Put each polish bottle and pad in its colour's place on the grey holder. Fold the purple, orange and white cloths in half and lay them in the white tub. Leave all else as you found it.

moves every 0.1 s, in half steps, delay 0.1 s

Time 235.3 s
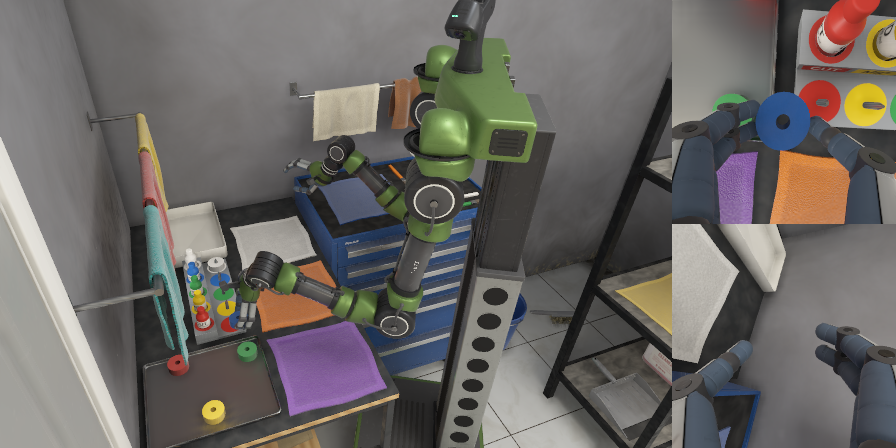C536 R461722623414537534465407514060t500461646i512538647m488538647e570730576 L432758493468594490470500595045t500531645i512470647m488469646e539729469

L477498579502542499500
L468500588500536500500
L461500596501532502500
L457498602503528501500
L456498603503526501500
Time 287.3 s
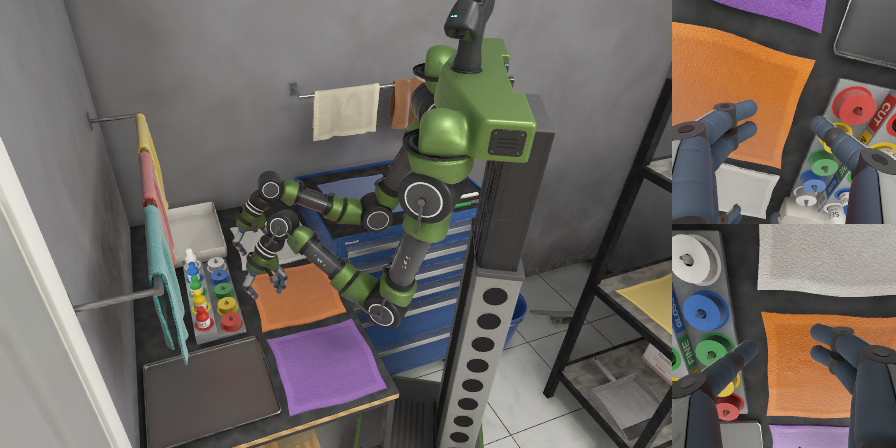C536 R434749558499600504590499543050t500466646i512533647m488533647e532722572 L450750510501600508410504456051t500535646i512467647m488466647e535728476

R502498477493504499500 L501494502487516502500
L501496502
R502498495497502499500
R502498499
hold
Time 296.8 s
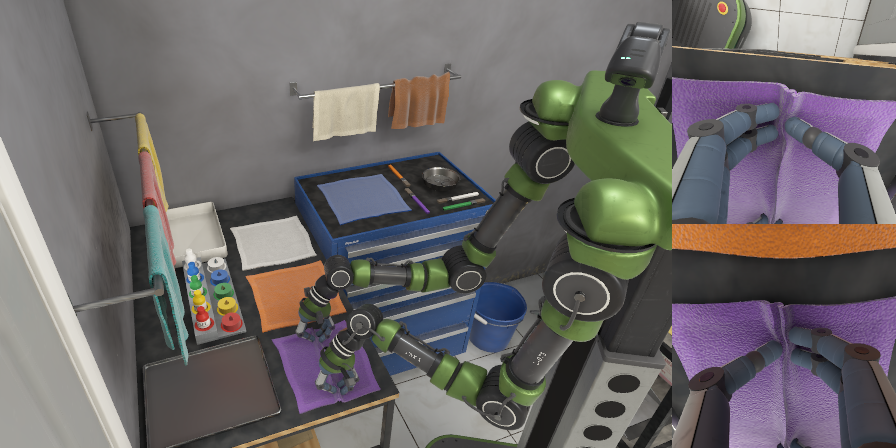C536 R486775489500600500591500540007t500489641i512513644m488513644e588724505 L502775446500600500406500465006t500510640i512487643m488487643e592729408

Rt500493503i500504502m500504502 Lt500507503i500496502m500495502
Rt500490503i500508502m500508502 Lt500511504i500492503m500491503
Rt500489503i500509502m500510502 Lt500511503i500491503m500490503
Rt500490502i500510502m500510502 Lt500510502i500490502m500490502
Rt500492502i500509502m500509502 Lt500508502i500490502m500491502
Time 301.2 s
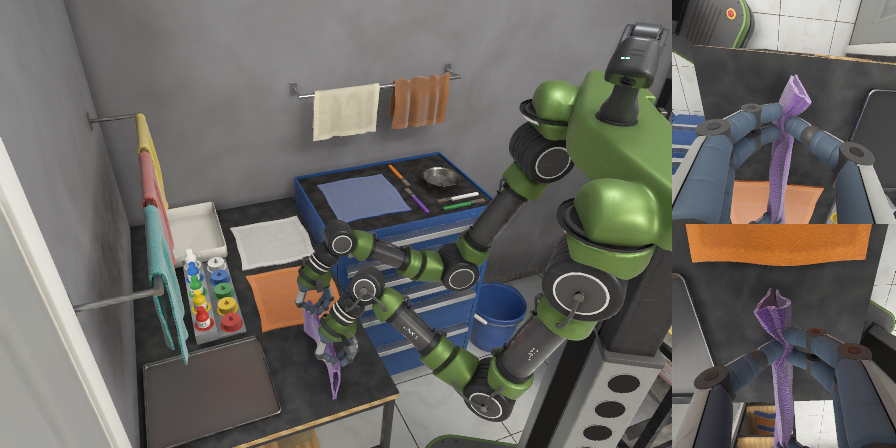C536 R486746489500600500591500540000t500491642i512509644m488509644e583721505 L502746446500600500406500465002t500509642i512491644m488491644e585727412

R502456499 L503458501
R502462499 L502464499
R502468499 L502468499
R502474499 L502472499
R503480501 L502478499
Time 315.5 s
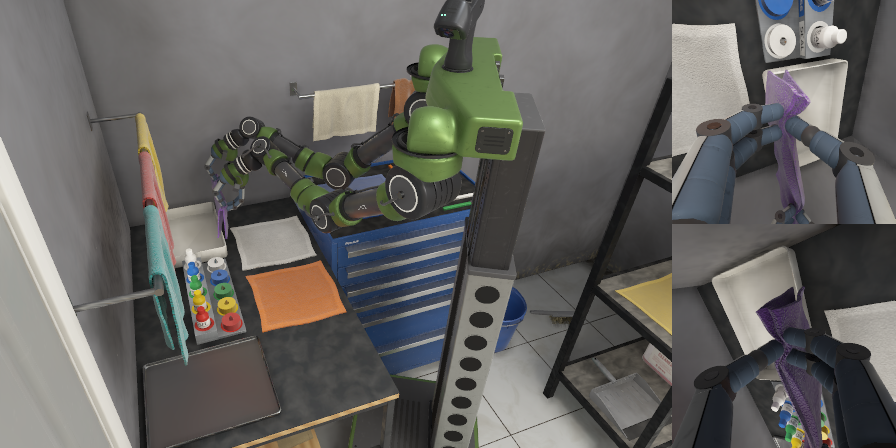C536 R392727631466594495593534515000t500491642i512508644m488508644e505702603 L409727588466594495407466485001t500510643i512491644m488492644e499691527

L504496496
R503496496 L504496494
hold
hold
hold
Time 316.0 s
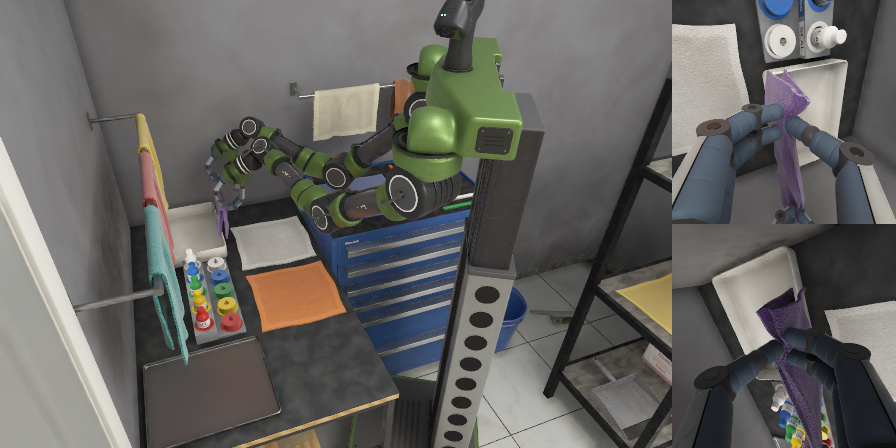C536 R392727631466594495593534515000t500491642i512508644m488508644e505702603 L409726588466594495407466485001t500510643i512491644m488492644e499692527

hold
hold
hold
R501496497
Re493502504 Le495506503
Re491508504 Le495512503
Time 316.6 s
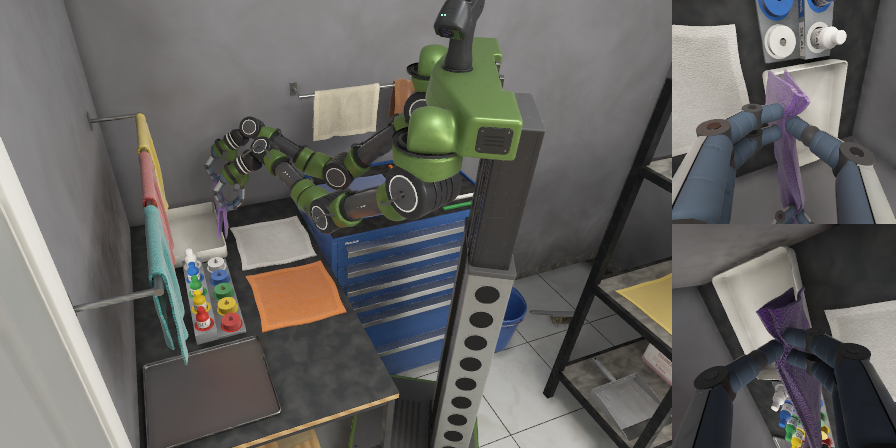C536 R392726631466594495593534515000t500491642i512508644m488508644e505702603 L409726588466594495407466485001t500510643i512491644m488492644e499692527

Re489516505 Le495518503
R502496499e489516505 Le494518505
Re489520505 L503494496e494520505
Re487522506 Le492524506
Re486526507 Le492528506
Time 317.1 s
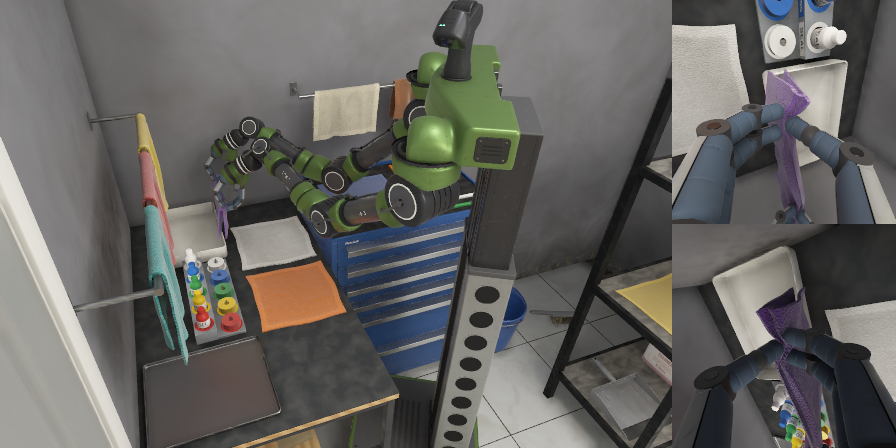C536 R392726631466594495593534515000t500491642i512508644m488508644e504706604 L409726588466594495407466485001t500510643i512491644m488492644e499696527

Re483528506 Le490530507
Re483530506 Le491530509
Re483530506 Le491532509
Re481530507 Le489530510
Re481528507 Le489530510
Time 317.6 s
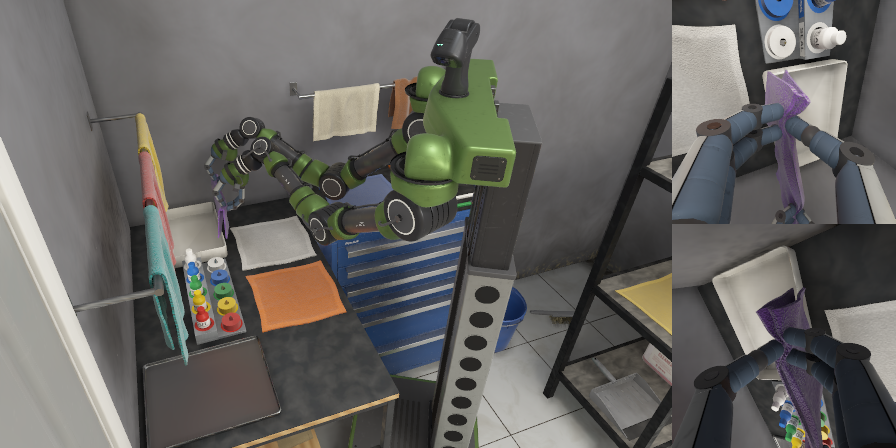C536 R392727631466594495593534515000t500491642i512508644m488508644e501713605 L409726588466594495407466485001t500510643i512491644m488492644e498703529

Re481528507 Le489530510
Re481528507 Le489530510
Re481528507 Le489528510
Re481526507 Le489526510
Re481524507 Le489526510
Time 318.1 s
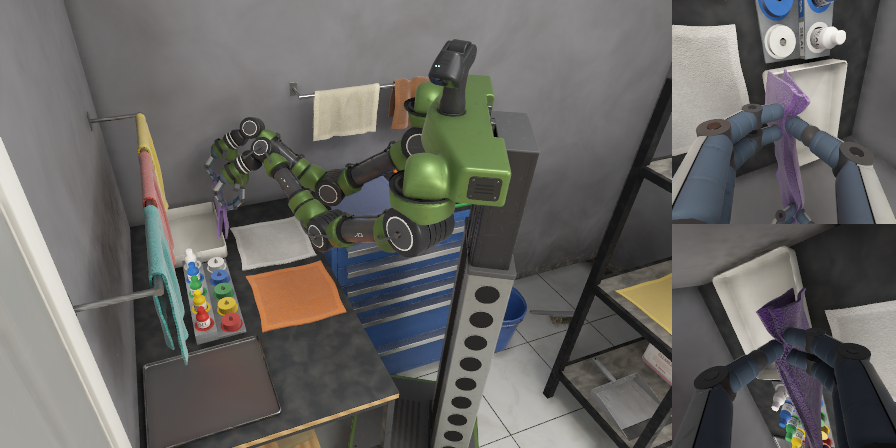C536 R392726631466594495593534515000t500491642i512508644m488508644e498720606 L409726588466594495407466485001t500510643i512491644m488492644e496710531

Re481524507 Le489524510
Re481524507 Le489524510
Re481522507 Le489524510
Re481522507 Le489522510
Re481522507 Le489522510
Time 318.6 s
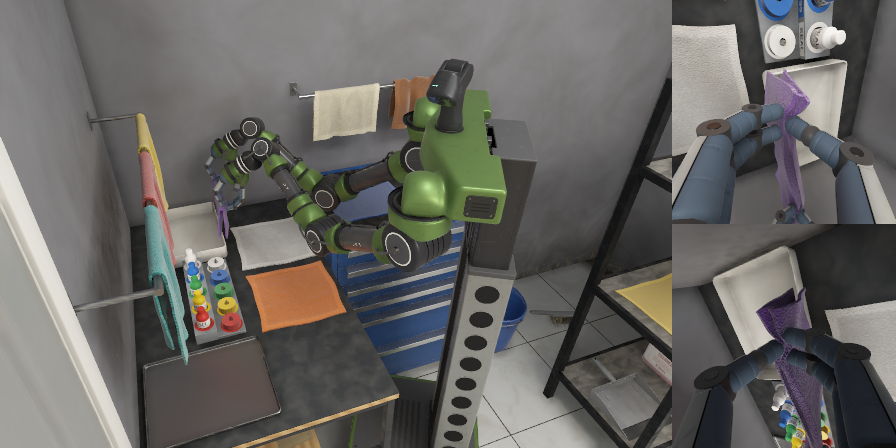C536 R392726631466594495593534515000t500491642i512508644m488508644e495726607 L409726588466594495407466485001t500510643i512491644m488492644e494716533

Re481522507 L503500496e489522510
Re481520507 Le489522510
Re483518506 Le489520510
Re485514505 Le490514507
Re489510505 Le492510506
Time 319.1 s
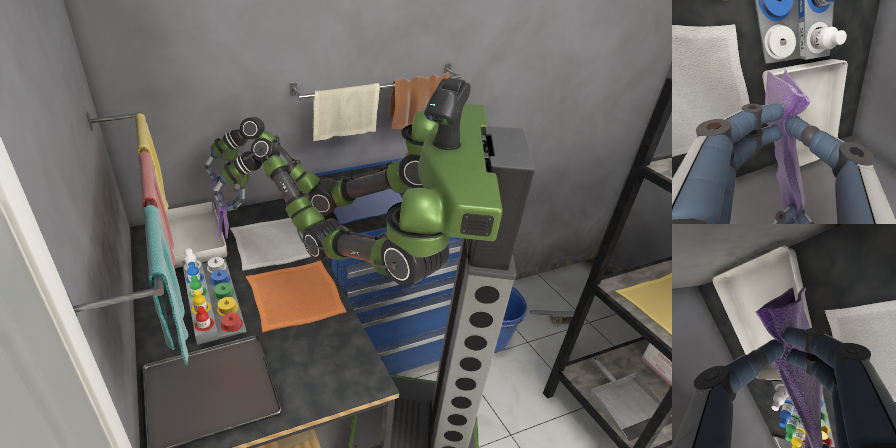C536 R392726631466594495593534515000t500491642i512508644m488508644e492731609 L409726588466594495407466485001t500510643i512491644m488492644e493721535

Re491506504 Le493506504
R504500498
Re496502502 L503500496e496502502
hold
hold
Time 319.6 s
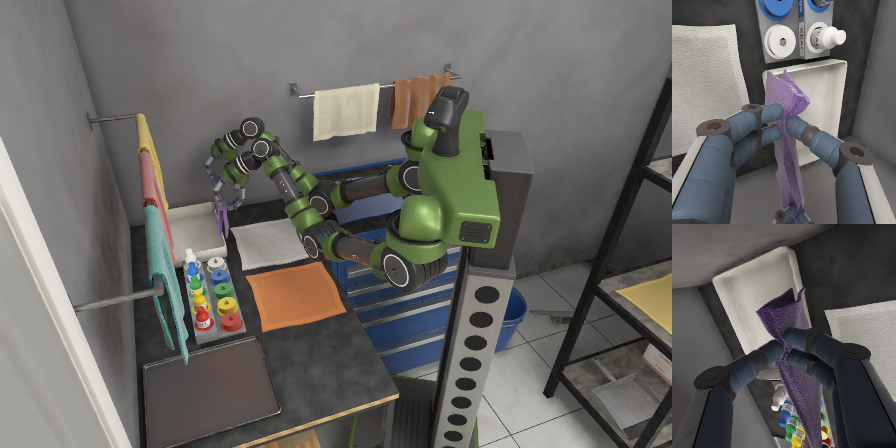C536 R392726631466594495593534515000t500491642i512508644m488508644e490733610 L409726588466594495407466485001t500510643i512491644m488492644e492723536

R501498497
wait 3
R496500497499500503500 L496500497499500503500
R490500498499500507500 L489500496498500505500
R482502500498502510500 L481500498498498510500
R475502499498502514500 L476500496498498514500
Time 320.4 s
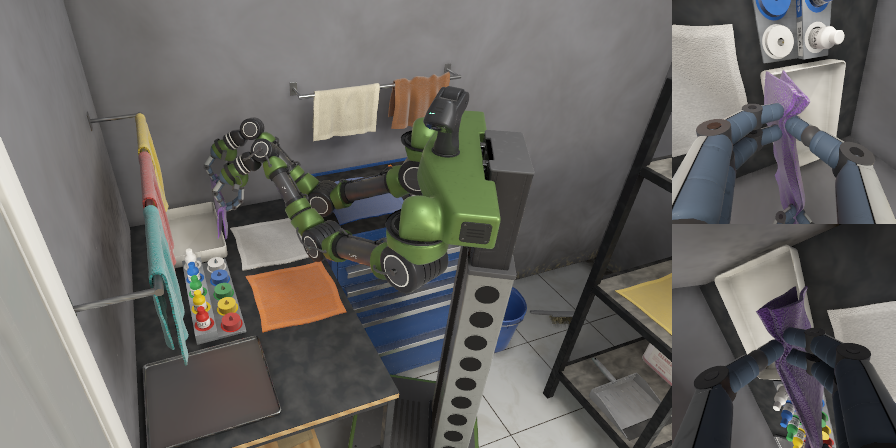C536 R391727631464593494592536515000t500491642i512508644m488508644e490733610 L408727588465593494408465485001t500510643i512491644m488492644e492724536

R468502498497500517500 L470502497497498517500
R462504499496500520500 L463506498496498520500
R455504500497500521500 L455506500496498522500
R451506500496500524500 L451506500496496524500
R449506501497500526500 L448506499496496527500
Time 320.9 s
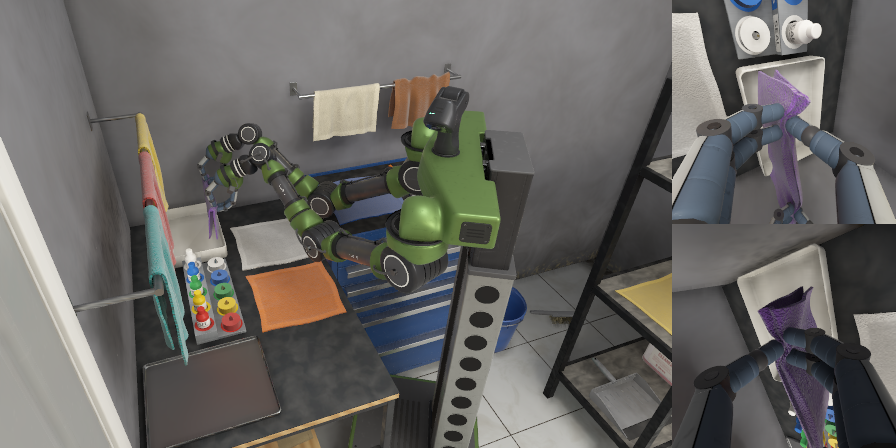C536 R383727631453588493587547514000t500491642i512508644m488508644e491734609 L400728588454588491413453485001t500510643i512492644m488492644e492723535

R448508499497502529500 L447506497496496527500
R448508499497502529500 L447506497495498530500
R449508497496502527500 L446506496496498527500t500474484
R449510492496500527500 L447510493496500527500
R449512488496500524500t500524485 L448512486496502524500
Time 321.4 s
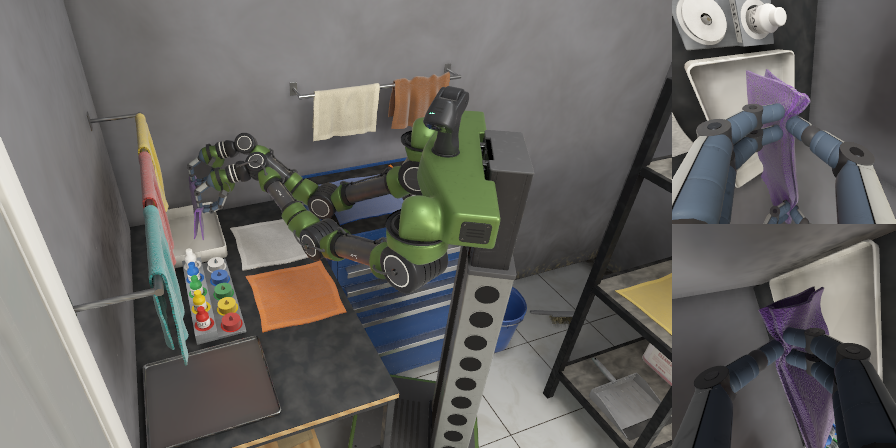C536 R371729631438577490577563512000t500491642i512508644m488508644e491735609 L388729588438578487424437485001t500510643i512492644m488493644e490722535

R450514485496500524500 L451516482496504524500
R452514480497500521500 L451516478498504523500
R453518479497500521500 L453518477497506521500
R455520478496500520500 L454520476496506520500
R459526480497502517500 L457526477497508517500
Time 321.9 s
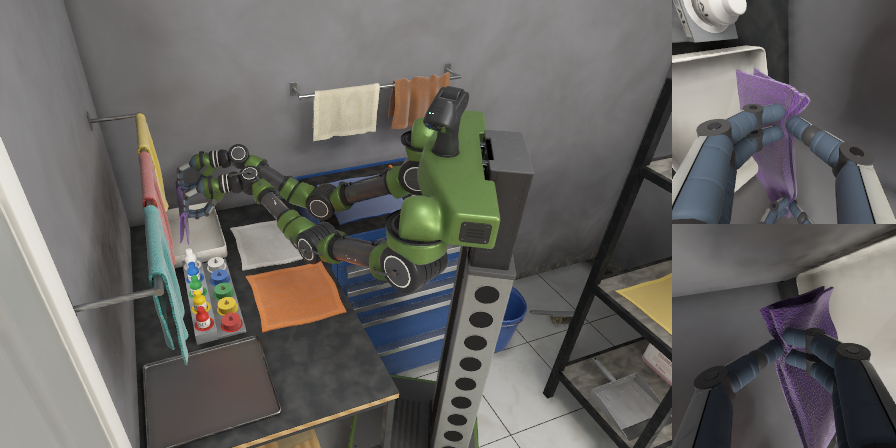C536 R360733628426566488565575511000t500491642i512508644m488508644e490735607 L376733585427567487434425488001t500510643i512492643m488493644e488723532

R461530481498502514500 L462532479498508514500
R468534485499504512500 L467534479499508512500
R473532487 L473532482498508510500
R480526488499502507500 L477528485499508507500
R483522488 L482524487501506506500
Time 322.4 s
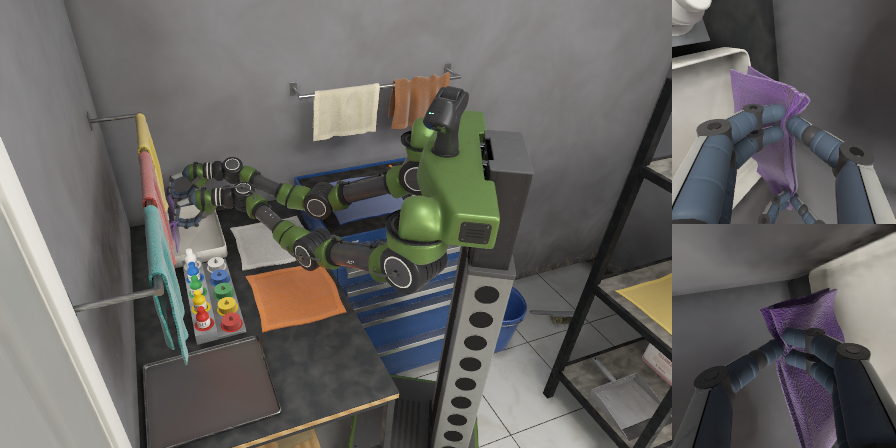C536 R351740625421560488559580509000t500491642i512507644m488507643e488732605 L368739582420560490441420493001t500511643i512492643m488493644e486726529

R488518490500502504500 L487518488500506504500
R492512493 L493512490
L496506493
L499502494
hold
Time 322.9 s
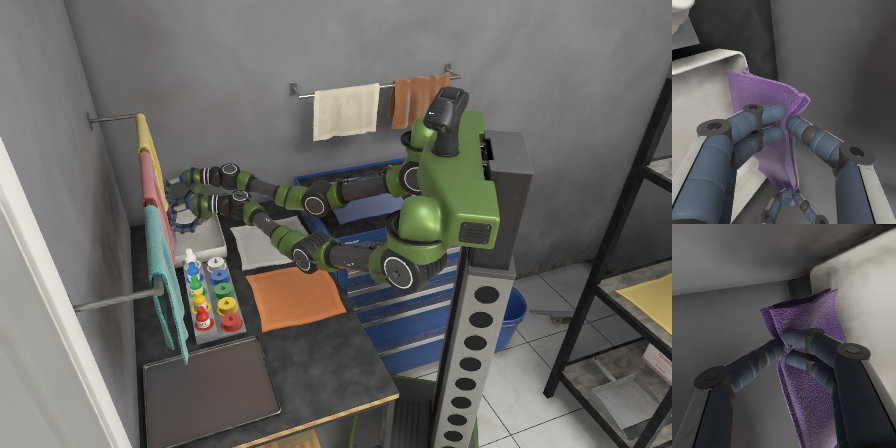C536 R348743624419558489557582508000t500491642i512507644m488507643e486730604 L365743581419558493442419495001t500511643i512492643m488493644e485727527

hold
hold
R504496496
hold
hold
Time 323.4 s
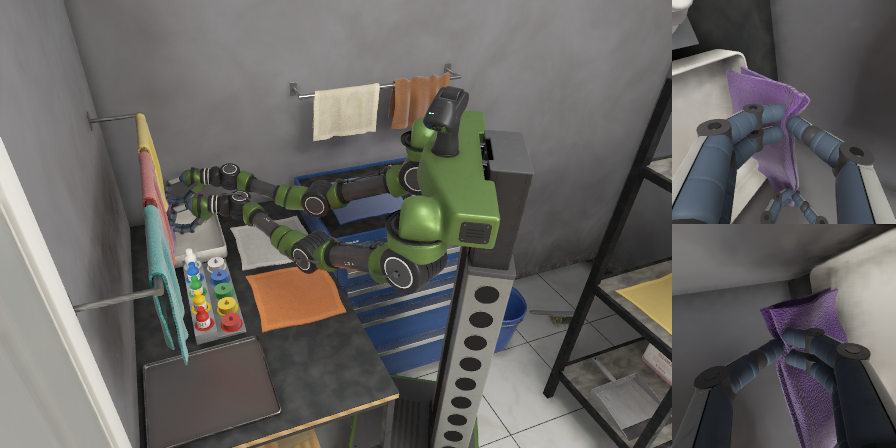C536 R348743624419558489557582508000t500491642i512507644m488507643e486730604 L365743581419558493442419495001t500511643i512493643m488493644e485727527

hold
hold
R505502497 L504502496
R507506496 L507506496500502500500
R510514497 L509514496
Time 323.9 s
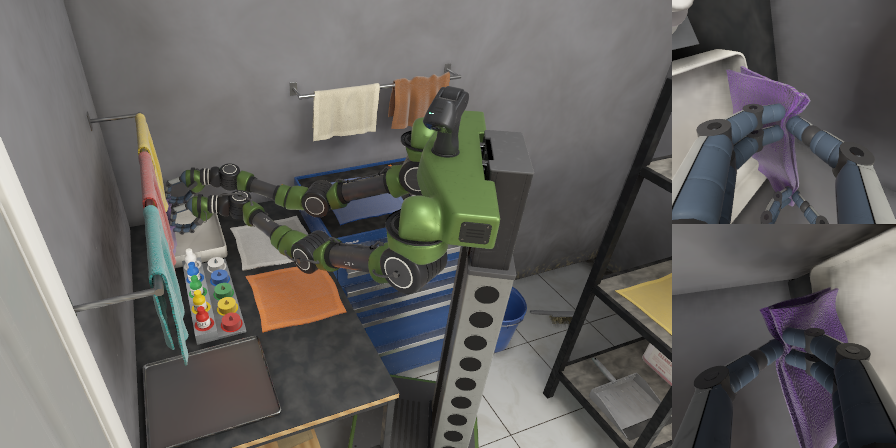C536 R348744624419558489557582508000t500491642i512507644m488507643e486730604 L365744581419558493442419495001t500511643i512493643m488493644e485727527

R511518499 L510520497502504499500
R513524500501500497500 L513524498502504499500
R518526500501498497500 L515528499501502497500
R524524504502498495500 L521524503500500496500
R530520507501498493500 L528520506501496493500
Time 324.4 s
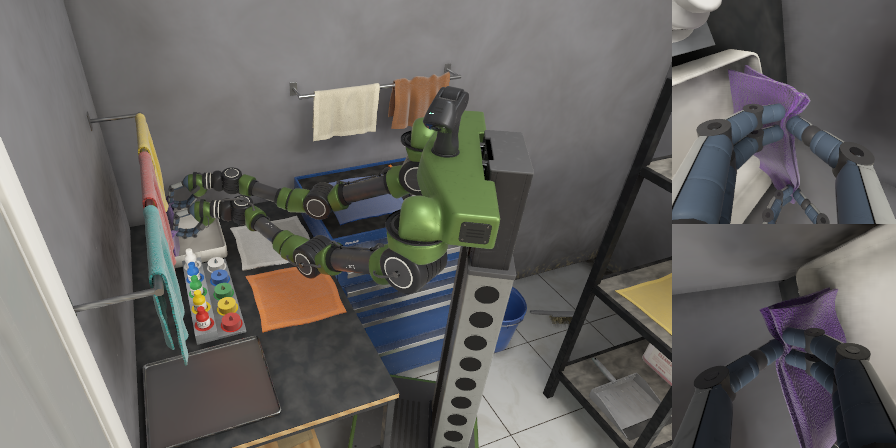C536 R350749624420559489558581508000t500491642i512507644m488507643e487732604 L367749581420559495441419496001t500511643i512492643m488493644e486730526

R534516510502498490500 L534516510503494492500
R534516510501498488500 L534516510501492488500
R533514508504500485500 L533516508501494484500
R533512508504502480500 L533514508503494479500
R533514508504504478500 L533514508504496476500
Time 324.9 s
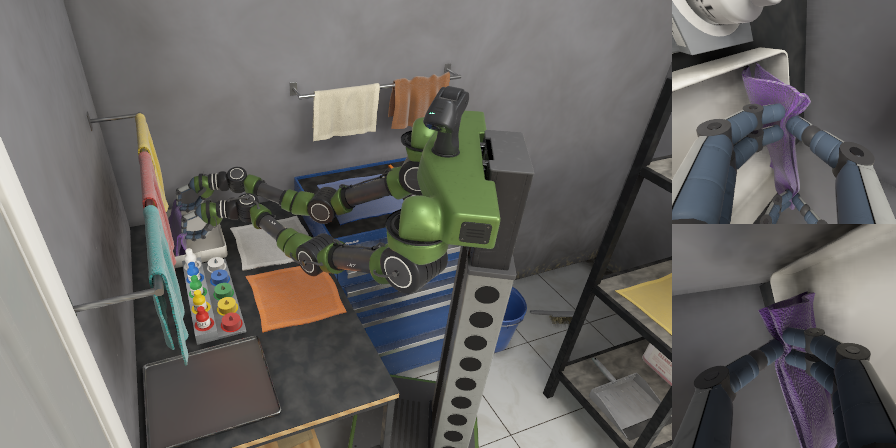C536 R357753627425566489565576510000t500491642i512507644m488507643e491737605 L373753584425566492435425493001t500510643i512492643m488493644e488730528

R534514510503504474500 L534512510504496476500
R532514511503504474500 L532514511503498474500
R532512511504504473500 L531514509503498474500i500519491
R530512510504506473500 L531516509504498473500
R529512508504508473500 L530514507503500471500
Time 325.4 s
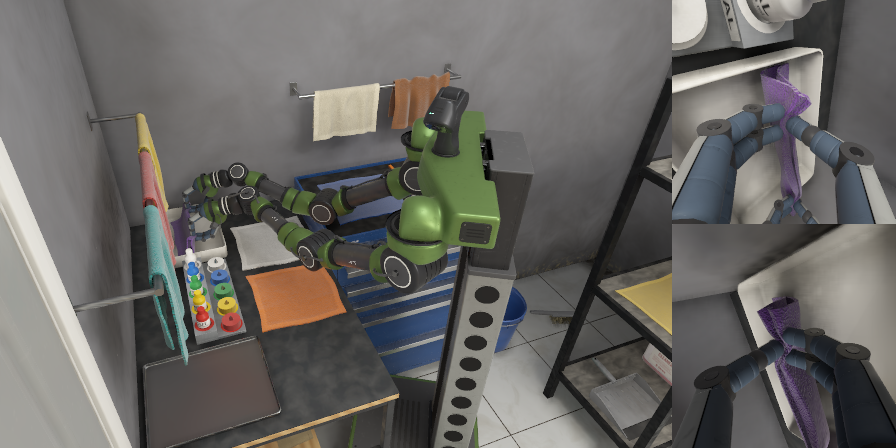C536 R363757629438578492578562510000t500491642i512508644m488508644e492738605 L380757587438578492422438489001t500510643i512492644m488493644e488728530

R529514508504508473500 L531516509503502471500
R529514508503508474500 L530516507503504471500
R526512507502510472500 L527512504504506473500
R523510506502510472500 L521508503504510476500
R517506503502510477500 L516504501503512479500
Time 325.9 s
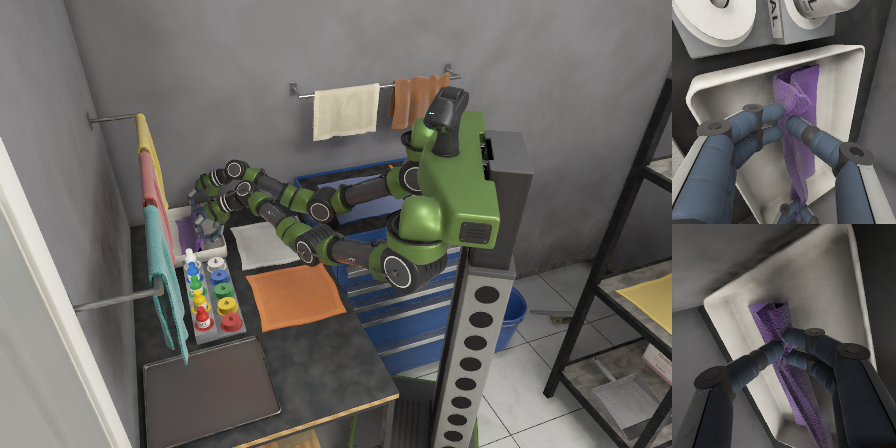C536 R369761632454589497589546506000t500492642i512508644m488508644e491737605 L386761589455589495411455490001t500510643i512492644m488492644e487724531

R513502503502508481500 L513502500503510483500
R509500500
L506498499502504495500
hold
R504496498500502500500
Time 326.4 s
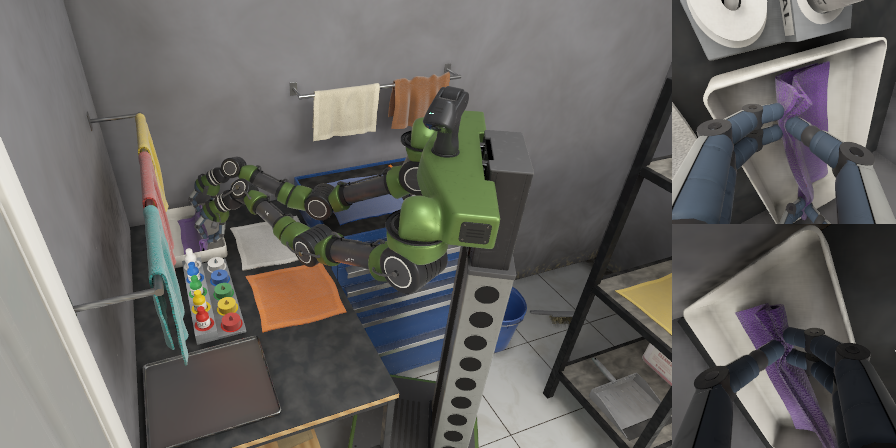C536 R371762632464593499593536502000t500492642i512508644m488508644e488733605 L388762590464593498407464495001t500510643i512492644m488492644e486724530

hold
hold
hold
R504496498501500497500 L505496497499500498500
R504496500 L507496496500500496500
R507494501501502493500 L511494499499500494500
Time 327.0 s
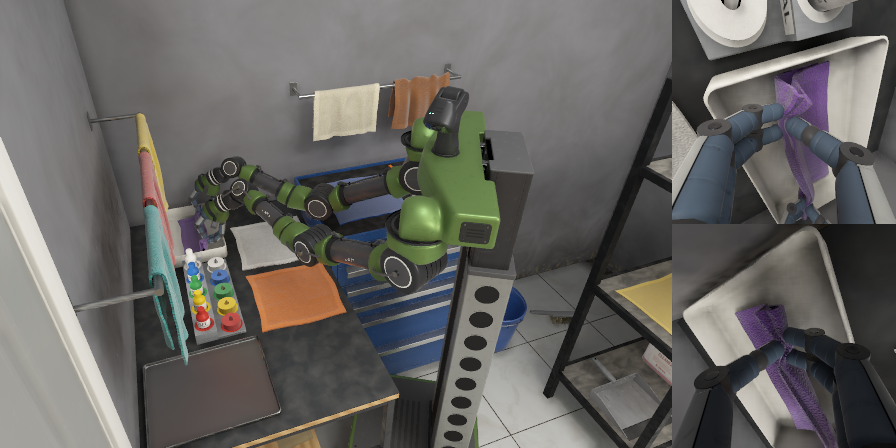C536 R371762632465593499593535502000t500492642i512508644m488508644e488733605 L388762590464593498407464495001t500510643i512492644m488492644e486723530

R510494502500504491500 L513494498500502491500
R511492504502504490500 L513492500500502491500
R511492504502504490500 L513492500500502491500m500519490
R510492502501504493500 L511494499500502491500
R507492501501504493500 L511496499
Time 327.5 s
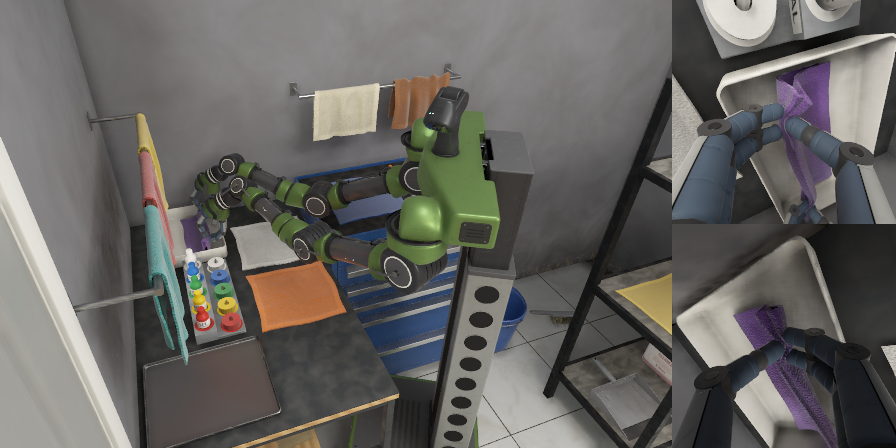C536 R373761633471596501596529500000t500492642i512508644m488508644e487731605 L390761590470595499405470496001t500510643i512491644m488492644e485721531

hold
hold
R504498498500500500500
hold
hold
hold
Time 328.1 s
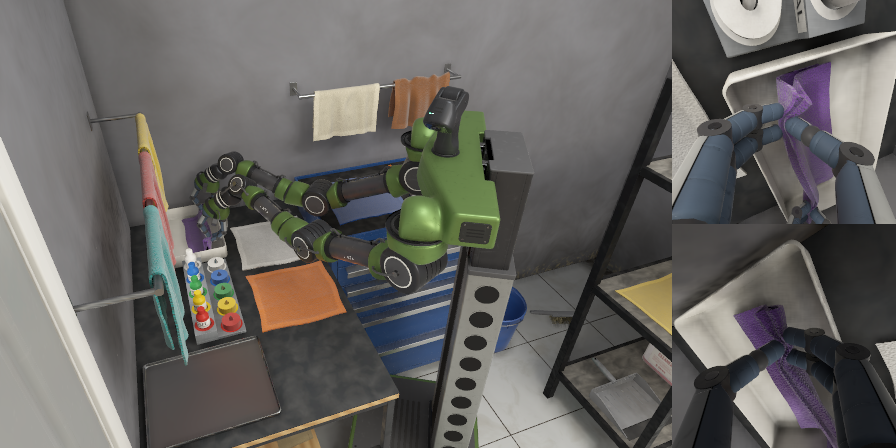C536 R374761634473596501596527499000t500492642i512508644m488508644e486730605 L391761591472596499404472496001t500510643i512491644m488492644e485720531

R504498500500500500500t500521488i500484492m500483492 L504496496501500497500t500477487i500518491m500516492
R506496499t500509496i500494497m500493497 L504494496t500489495i500507497m500506497
R507494501t500492502i500508501m500508501 L505492497t500506501i500493501m500492501
R506492499t500489503i500510502m500509502 L505490497t500509503i500491502m500490502
R506490499t500481504i500517502m500516502 L505488497t500517503i500483502m500483502
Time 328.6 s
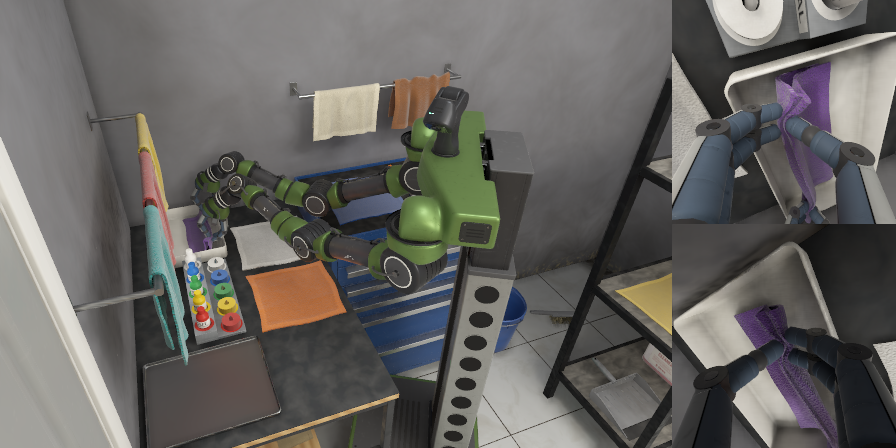C536 R374760634473596501596527499005t500489642i512511645m488512645e487730605 L391760591473596499404473496006t500512643i512489645m488489645e484719531

R505486497t500489503i500509502m500509502 L505486497t500510503i500491502m500491502
R506482499t500489501i500510501m500511501 L508484498501500502500t500511501i500489501m500489501
R508480498499500503500t500497500i500504500m500504500 L508480498500500504500t500503500i500497500m500497500
R509476500500498504500t500494500i500507500m500507500 L511476499501498506500t500507500i500493500m500493500
R509472500499496507500t500498500i500504500m500503500 L511470499499496507500t500502500i500498500m500498500
